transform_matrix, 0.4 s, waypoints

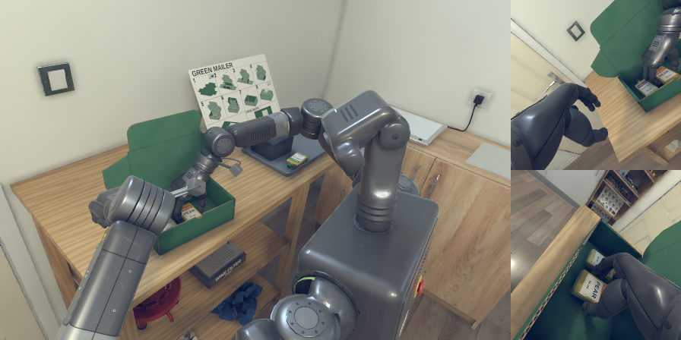R 508 10 882, 1 0 -100, 22 98 1, 51, tips 15 11 124, 24 77 125, 6 76 125, -10 42 56, -22 42 51. L 441 243 1041, 21 -5 -98, -94 25 -21, 42, tips 15 -19 125, 23 -75 125, 6 -75 125, -10 -40 66, -22 -39 60. Base. Camera -9 509 1531, 44 -70 -56, -81 -58 9
right matrix: -0.975 0.220 0.009 0.508 0.220 0.975 0.005 0.010 -0.008 0.007 -1.000 0.882; gripper: 0.051; thumb: 0.015 0.011 0.124; index: 0.024 0.077 0.125; middle: 0.006 0.076 0.125; ring: -0.010 0.042 0.056; little: -0.022 0.042 0.051
left matrix: -0.259 -0.944 0.206 0.441 -0.966 0.253 -0.053 0.243 -0.002 -0.213 -0.977 1.041; gripper: 0.042; thumb: 0.015 -0.019 0.125; index: 0.023 -0.075 0.125; middle: 0.006 -0.075 0.125; ring: -0.010 -0.040 0.066; little: -0.022 -0.039 0.060
base: 0.000 0.000 0.000

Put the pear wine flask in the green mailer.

right matrix: -0.976 0.220 0.004 0.508 0.220 0.976 -0.003 0.010 -0.005 -0.002 -1.000 0.878; gripper: 0.057; thumb: 0.015 0.009 0.124; index: 0.024 0.080 0.125; middle: 0.006 0.082 0.125; ring: -0.010 0.041 0.056
left matrix: -0.259 -0.944 0.206 0.441 -0.966 0.253 -0.053 0.243 -0.003 -0.213 -0.977 1.041; little: -0.021 -0.039 0.060
